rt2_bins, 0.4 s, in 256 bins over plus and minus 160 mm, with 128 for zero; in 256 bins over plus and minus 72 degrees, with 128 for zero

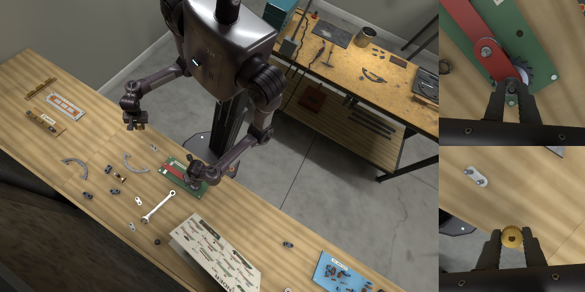R 376 -203 919, 0 0 -100, 79 -61 0, 26. L 339 213 886, -1 0 -100, -91 42 1, 16. Base. Camera 538 428 1967, -36 -24 -90, -74 67 11

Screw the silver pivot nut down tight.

0 128 128 128 128 128 128 217 127 128 128 128 128 125 184 128 128 128
